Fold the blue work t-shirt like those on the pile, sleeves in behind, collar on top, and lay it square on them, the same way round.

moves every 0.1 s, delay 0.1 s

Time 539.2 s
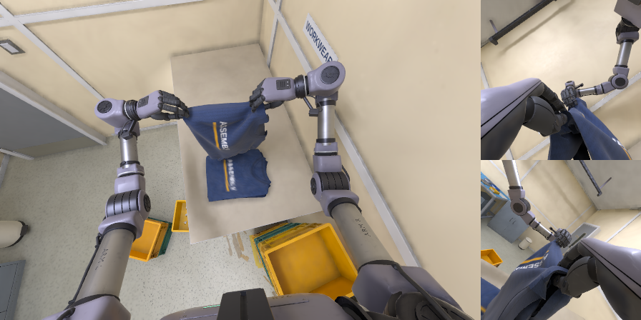C568 R512615344452587513412453491001t515542623i521558625m505557625r489551621l471552609e566625278 L449616337582557508443582494000t516453621i521441626m505442626r489449622l471449609e416623262

hold
hold
hold
hold
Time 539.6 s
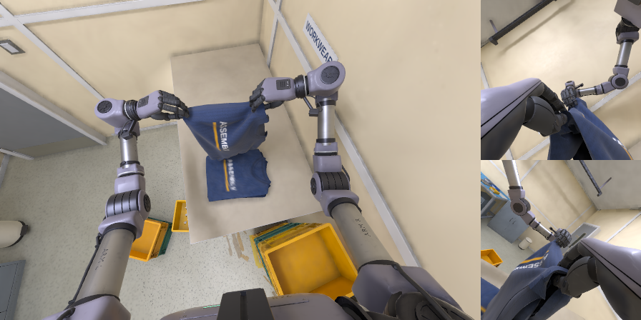C568 R512615344452587513412453491001t515542623i521558625m505557625r489551621l471552609e566625278 L449616337582557508443582494000t516453621i521441626m505442626r489449622l471449609e416623262

hold
hold
hold
hold
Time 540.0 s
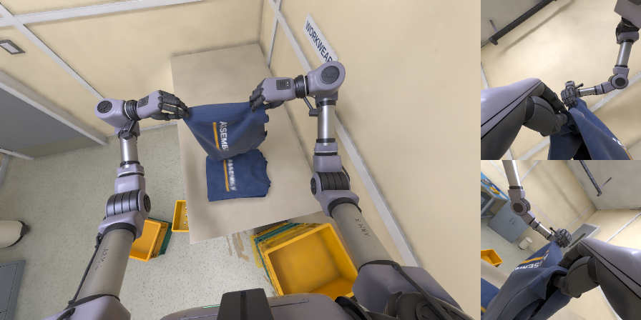C568 R512615344452587513412453491001t515542623i521558625m505557625r489551621l471552609e566625278 L449616337582557508443582494000t516453621i521441626m505442626r489449622l471449609e416623262

hold
hold
hold
R500500499 L500500499
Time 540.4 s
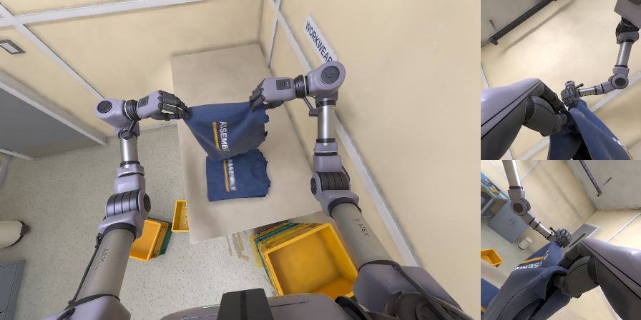C568 R512615344452587513412453491001t515542623i521558625m505557625r489551621l471552609e566625278 L449616337582557508443582494000t516453621i521441626m505442626r489449622l471449609e416623262

R500502495 L501502495
R501505491 L501504490
R501507486 L501506486r500501500
R501508483 L502507483
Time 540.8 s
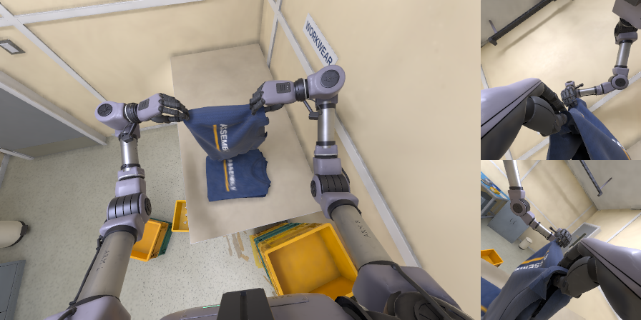C568 R512617341452587513412453491001t515542623i521558625m505557625r489551621l471552609e566627276 L449617334581557509443582494000t516453621i521441626m505442626r489449622l471449609e416625260

R502509479 L502508479
R503510477 L502510476
R503510475 L502511475
R503510474 L503511474
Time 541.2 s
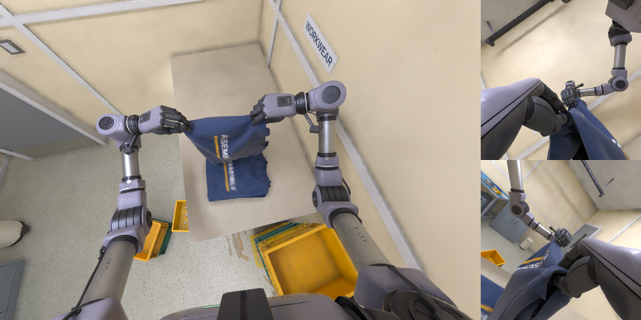C568 R513621330452587513412453491001t515542623i521558625m505557625r489551621l471552609e570635267 L450622324581557509443582494000t516453621i521441626m505442626r489450622l471449609e415634249

R503511473 L503511474
R503511474 L503511474
R503511474 L502511474
R504512473 L503512473
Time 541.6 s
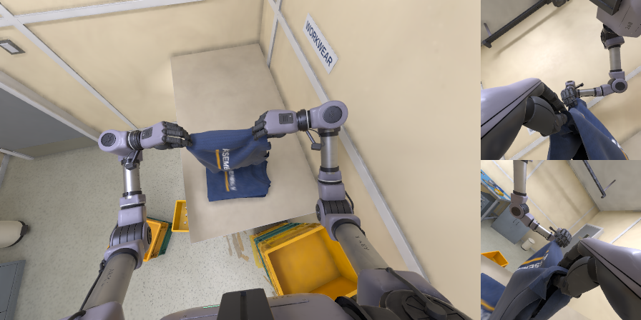C568 R514626320452587513412453491001t515542623i521558625m505557625r489551621l471552609e573639259 L451626313581558509443582494000t516453621i521441626m505442626r489450622l471449609e413639240

R503512473 L503512473
R503512473 L503512473
R503511476 L502511476
R503510480 L502510479
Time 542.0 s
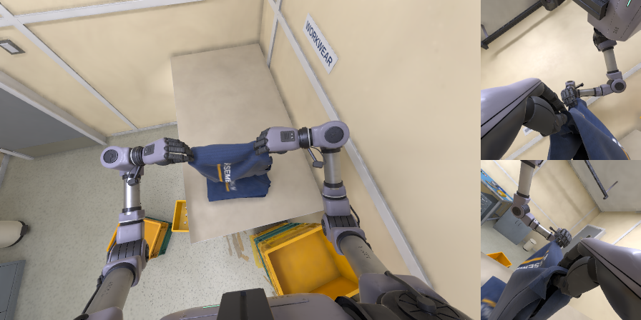C568 R516632307452587513412453491001t515542623i521558625m505557625r489551621l471552609e579645245 L453632300581557509443582494000t516453621i521441626m505442626r489450622l471449609e411645224

R501508485 L501508485
R501506488 L501506489
L501503495
R501500499
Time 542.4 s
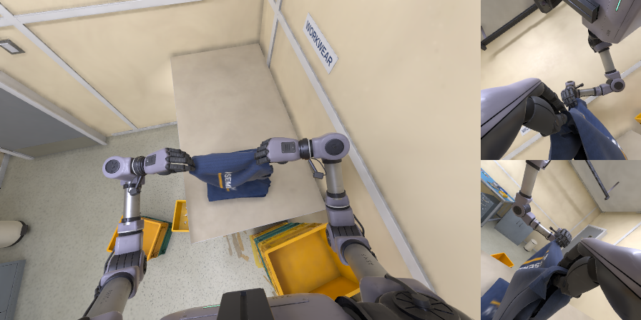C568 R516634302452587513412453491001t515542623i521558625m505557625r489551621l471552609e581646240 L453634295581557509443582494000t516453621i521441626m505442626r489450622l471449609e411646219

hold
hold
hold
hold
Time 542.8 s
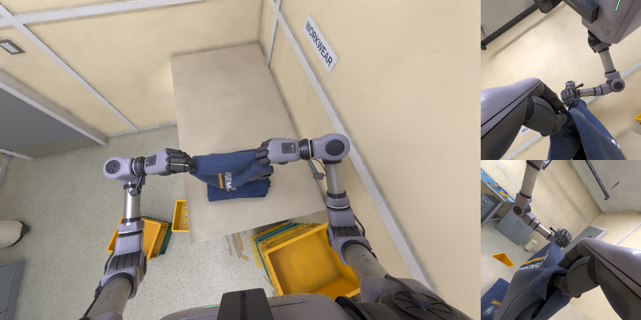C568 R516634302452587513412453491001t515542623i521558625m505557625r489551621l471552609e581646240 L453634295582557508443582494000t516453621i521441626m505442626r489450622l471449609e411646219

hold
R500500500 L499499501
hold
hold
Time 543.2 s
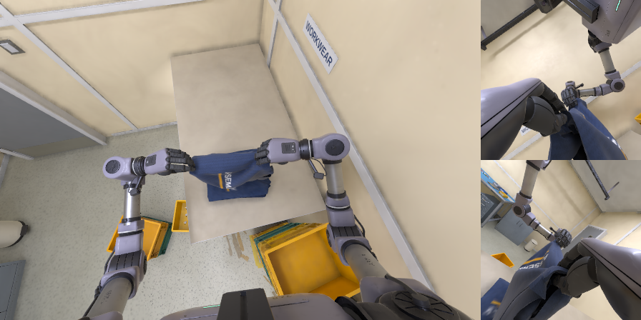C568 R516634302452587513412453491001t515542623i521558625m505557625r489551621l471552609e581646240 L453634296582557508443582495000t516453621i521441626m505442626r489450622l471449609e411646219

hold
hold
hold
hold
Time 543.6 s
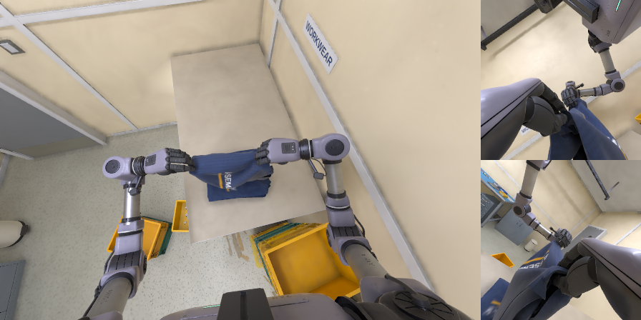C568 R516634302452587513412453491001t515542623i521558625m505557625r489551621l471552609e581646240 L453634296582557508443582494000t516453621i521441626m505442626r489450622l471449609e411646219

hold
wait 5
R500503497496497500500 L501503496
R501506494492495499500 L501506493
R501508491494497499500 L501509490
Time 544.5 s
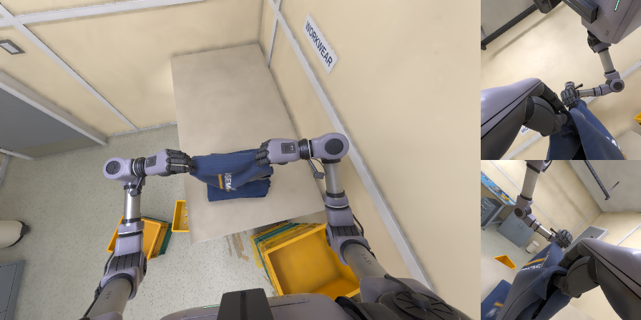C568 R516636300452588506412453491001t515542623i521558625m505557625r489551621l471552609e580646240 L453636294582557508443582494000t516453621i521441626m505442626r489450622l471449609e411646217

R502511488 L501511487
R502514484 L501514483
R502516482 L502516482
R502517482 L502517482
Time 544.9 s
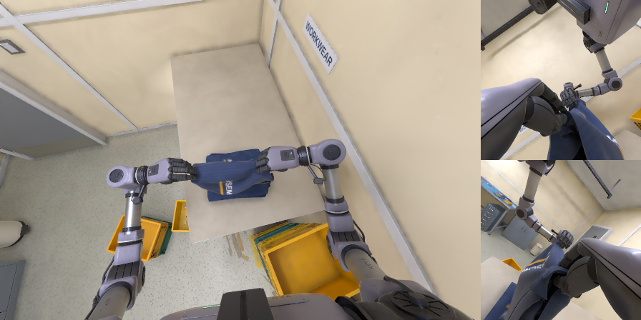C568 R517641295452588504412453491001t515542623i521558625m505557625r489551621l471552609e581648235 L454641288582557509443582494000t516453621i521441626m505442626r489450622l471449609e410647212

R502517482 L502517482
R502517483 L501517483
R502516485 L501517485
R502516487 L501516487
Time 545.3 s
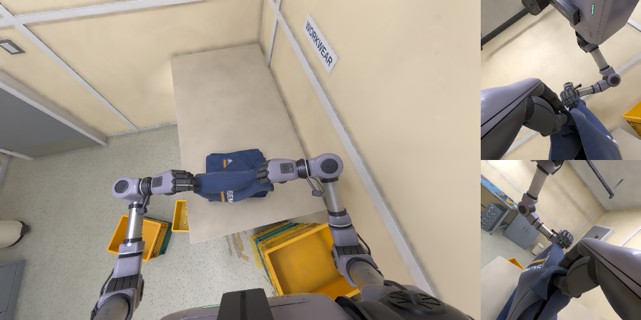C568 R518648287452588504412453491001t515542623i521558625m505557625r489551621l471552609e584649224 L455648281582557509443582494000t516453621i521441626m505442626r489450622l471449609e411647203

R501516488 L501516488
R501515489 L501515489
R502515490 L501515490
R502515493 L501515493
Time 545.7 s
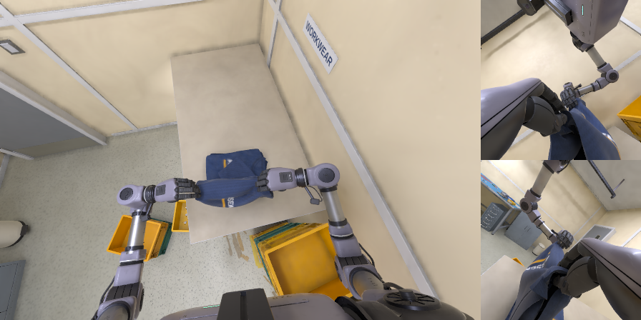C568 R518655282452588504412453491001t515542623i521558625m505557625r489551621l471552609e585649216 L455655276582557509443582495000t516453621i521441626m505442626r489450622l471449609e412648197

R501514494 L501515494
R500513496 L500513496
R500514497 L500513497
R500514498 L500513498
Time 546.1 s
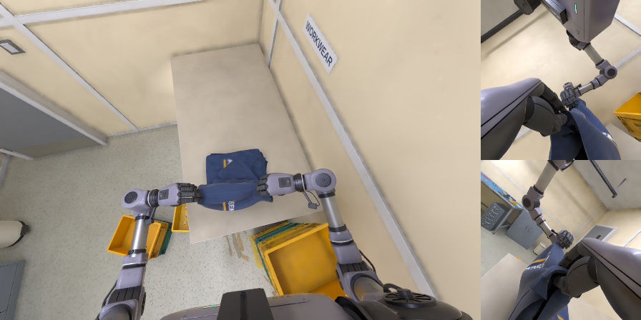C568 R518662279452588504412453491001t515542623i521558625m505557625r489551621l471552609e585649211 L455662273582557509443582494000t516453621i521441626m505442626r489450622l471449609e414648195

R500513499 L500513498
R500512499 L500513499
R501512499 L500512500
R501507499 L500507500
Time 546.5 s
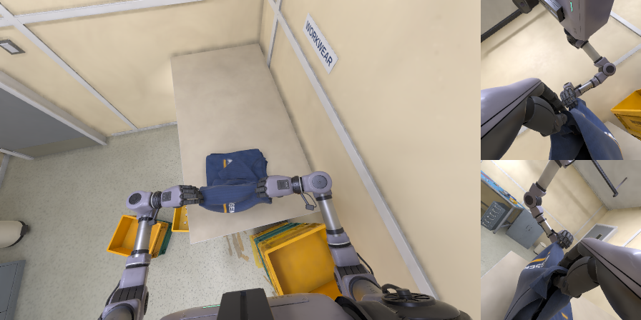C568 R519668279452588504412453491001t516542623i521558625m505557625r489551621l471552609e583650209 L455668272582557508443582494000t516453621i521441626m505442626r489450622l471449609e415649195

R500502500 L500502500
hold
hold
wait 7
R500504501 L500505501
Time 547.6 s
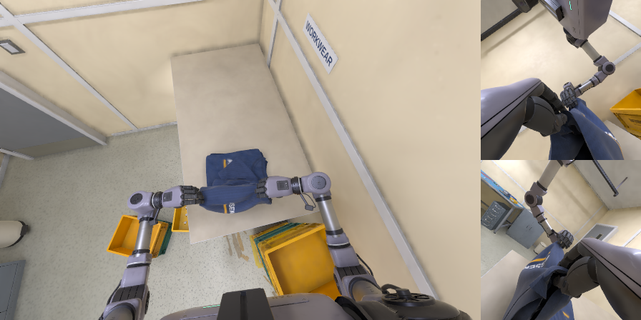C568 R518669279452588504412453491001t516542623i521558625m505557625r489551621l471552609e583650208 L455668272582557508443582494000t516453621i521441626m505442626r489450622l471449609e415649195

R500509502 L500509502
R500511504 L500511504
R499510505 L499510505
R499510506499499500500 L499510506499500501500
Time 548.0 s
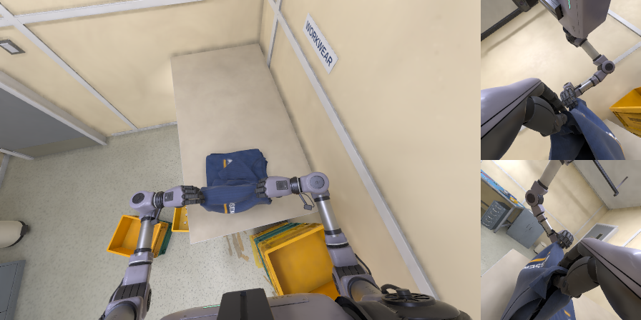C568 R518672279452588504412453491001t516542623i521558625m505557625r489551621l471552609e582650209 L456672273582557508443582495000t516453621i521441626m505442626r489450622l471449609e417650197

R500510507498499499500 L499510507499500502500
R499509510498499499500 L499509509500500502500
R499509512497499500500 L499509511500500502500
R498509513497499500500 L498509513500500502500
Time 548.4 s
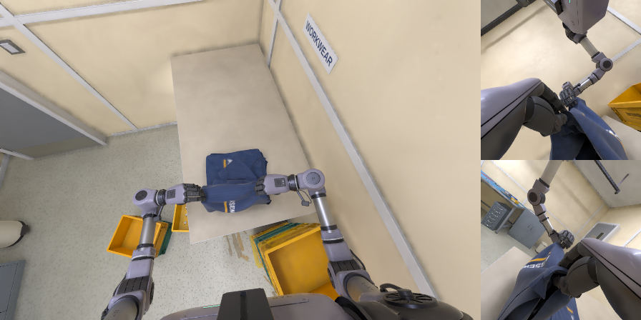C568 R518676283453588501412453491001t516542623i521558625m505557625r489551621l471552609e579651212 L455676276581559508442581494000t516453621i521441626m505442626r489450622l471449609e418650201

R499509514498499499500 L498510514500500502500
R499509515498499499500 L498509514500500502500
R498509515498499500500 L499509514500500502500
R498509514499499500500 L499509514500500502500
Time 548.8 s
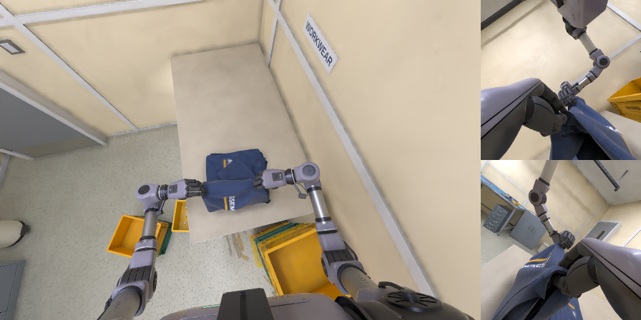C568 R517681289453588496412453491001t516542623i521558625m505557625r489551621l471552609e574652222 L454681283579561508439579494000t516453621i521441626m505442626r489450622l471449609e419650210

R499509514 L498509514500500502500
R499510515 L498509515500500502500
R498510515 L498509516500499502500
R498509516 L498509516500499503500
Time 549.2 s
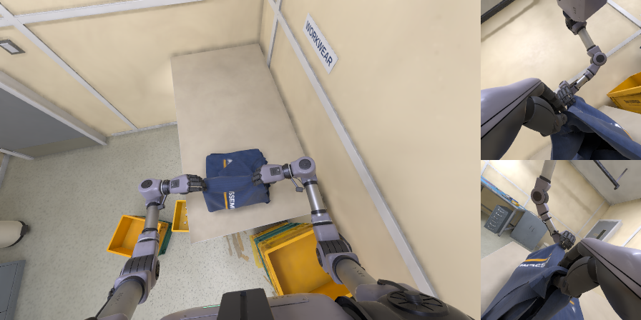C568 R517685295453588495412453491001t516542623i521558625m505557625r489551621l471552609e572652227 L454685289578562508438578494000t516453621i521441626m505442626r489450622l471449609e419649217

R499509516 L498510516500500503500
R499510517 L498510517
R498510517 L499509517500500502500
R498510518 L498509518499500503500
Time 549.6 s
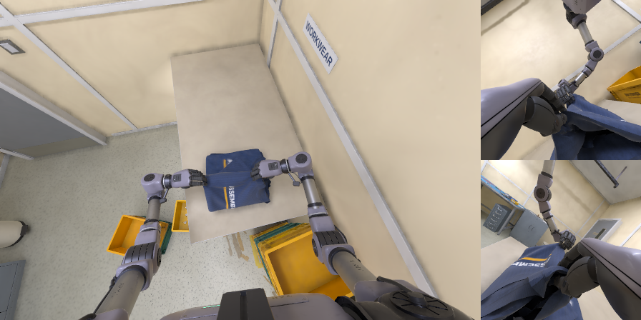C568 R516690303453588495412453491001t516542623i521558625m505557625r489551621l471552609e569650236 L453690297576565508435576494000t516453621i521441626m505442626r489450622l471449609e420647228

R498509517 L498509517
R499505510 L499505511
R500501503
hold
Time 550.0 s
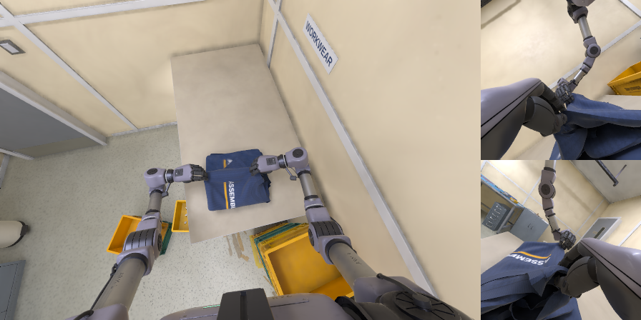C568 R515693309453588495412453491001t516542623i521558625m505557625r489551621l471552609e568649241 L453693303574566507434575493000t516453621i521441626m505442626r489450622l471449609e421644235

hold
L499500500
hold
hold
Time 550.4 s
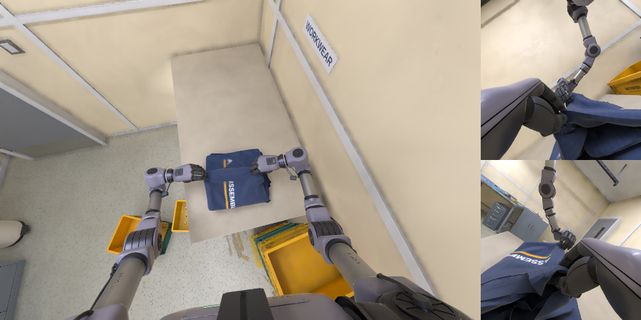C568 R515693308453588495412453491001t516542623i521558625m505557625r489551621l471552609e568649241 L452693302574567507434574493000t516453621i521441626m505442626r489450622l471449609e420644235

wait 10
Re501505500 L500499500e500507495
Re501510500 Le499513492
R500499500e502513499 Le499517491
Re502515499 Le498518491
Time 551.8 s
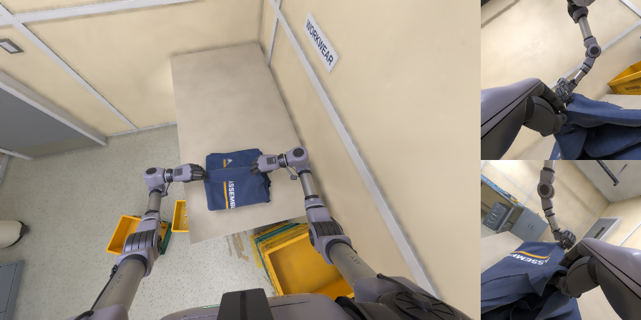C568 R515691308453588495412453491001t516542623i521558625m505557625r489551621l471552609e568649240 L452690302574567507434574493000t516453621i521441626m505442626r489450622l471449609e420645234

Re503517499 Le498521490
Re503518500 Le498521491
Re503519500 Le498522492
Re503519501 Le497521493
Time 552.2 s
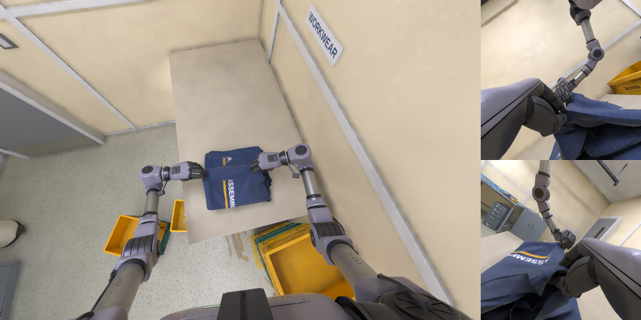C568 R515683309453588496412453491001t516542623i521558625m505557625r489551621l471552609e569649240 L452683302574567507433574493000t516453621i521441626m505442626r489450622l471449609e419646230

Re503518501 Le497520494
R500500500e502515502 Le498516495
Re502512502 L500501500500500500500e498513497
Re501509502 Le499510498
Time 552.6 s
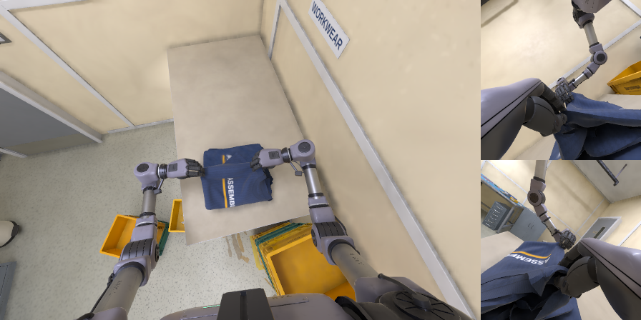C568 R515674308453588496412453491001t516542623i521558625m505557625r489551621l471552609e570649240 L452674302574567507433574493000t516453621i521441626m505442626r489450622l471449609e418647227

R501501501
hold
R500500500
hold
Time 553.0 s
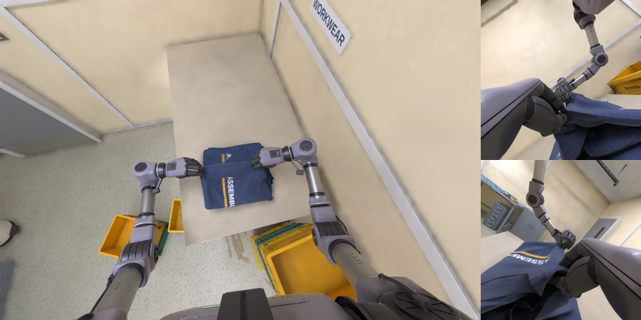C568 R516673309453588495412453491001t516542623i521558625m505557625r489551621l471552609e571649240 L452673302574567507433574493000t516453621i521441626m505442626r489450622l471449609e418647226

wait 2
B501500500
R500501498 L500500498 B502500500
R500500497 L500500497 B503500500
R501500495 L500500495 B505500500
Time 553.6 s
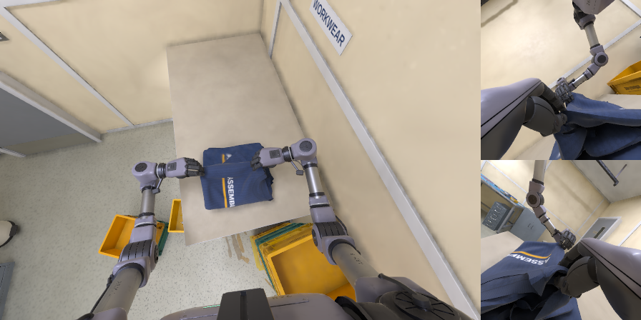C568 R515673308453588495412453491001t516542623i521558625m505557625r489551621l471552609e571649240 L453673302574567507433574493000t516453621i521441626m505442626r489450622l471449609e418647226

R501500494 L501500494 B506500500
R501500493 L501500493 B508500500
R501500491 L501500491 B509500500
R501500490 L501500490 B511500500
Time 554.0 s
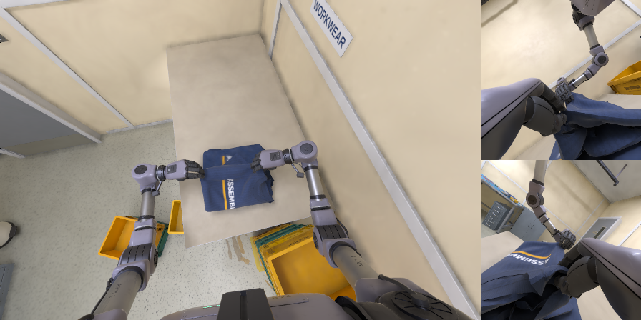C568 R516673305453588496412453491001t516542623i521558625m505557625r489551621l471552609e571650237 L453673299574567507433574493000t516453621i521441626m505442626r489450622l471449609e418647223

R501500488 L501500488 B512500500
R502500487 L501500487 B512500500
R502500486499500500500 L501500486 B513500500
R502500486 L501500486 B515500500
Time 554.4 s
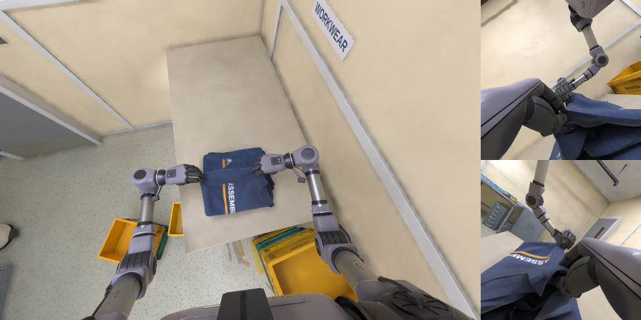C568 R516673300453588496412453491001t515542623i521558625m505557625r489551621l471552609e573650232 L453673294574567507433574493000t516453621i521441626m505442626r489450622l471449609e417648218

R502500486 L501500486 B515500500
R502500485 L502500485 B516500500
R502500484 L502500483 B516500500
R501500484 L502500484 B516500500
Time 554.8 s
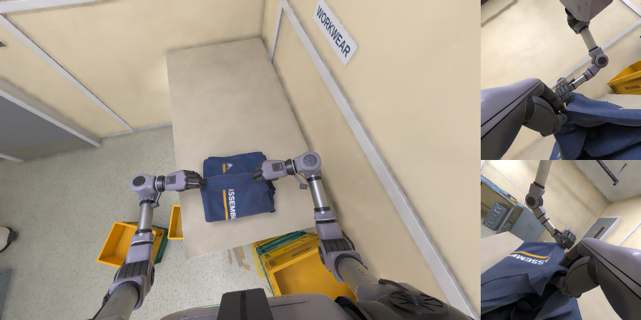C568 R517673294453588495412453491001t515542623i521558625m505557625r489551621l471552609e575651226 L454673288574567507433574493000t516453621i521441626m505442626r489450622l471449609e416649211

R501500484 L501500484 B516500500
R502500483 L502501483 B517500500
R502500484 L502500484 B516500500
R502500485 L502499486 B515500500
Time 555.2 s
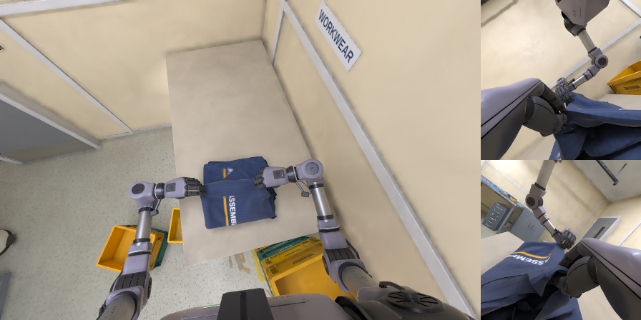C568 R518673286453588495412453491001t515542623i521558625m505557625r489551621l471552609e577651219 L455673280574567507433574493000t516453621i521441626m505442626r489450622l471449609e415649203

R502500484 L501500484 B515500500
R502500486 L501500485 B515500500
R501500487 L501500486 B514500500
R501500487 L501501487 B513500500
